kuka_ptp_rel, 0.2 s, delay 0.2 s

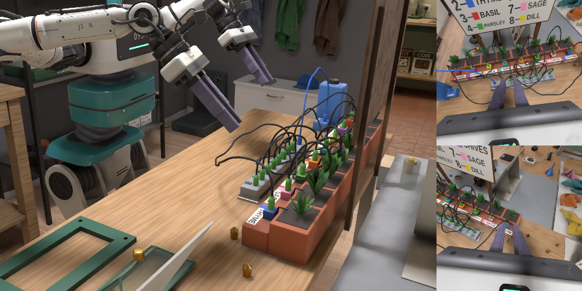R joints 123 65 -111 95 92 -57 18, 617 -352 1118, 66 16 -74, 22 -97 0, 20. L joints 128 26 -111 113 78 -67 85, 537 60 1105, 66 -7 -74, -11 -99 0, 20. Torso joints 363. Base. Camera 943 -1114 1412, -39 84 -38, 90 43 2

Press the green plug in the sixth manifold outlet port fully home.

R: PTP_REL {A1 2.77, A2 -1.43, A3 0.67, A4 4.63, A5 -0.79, A6 -4.48, A7 7.26}
R: GRIP(64.1)
L: PTP_REL {A1 2.29, A2 3.62, A3 0.31, A4 0.14, A5 4.54, A6 -1.27, A7 -5.22}
L: GRIP(60.2)
SET_torso({t1 -1.4})
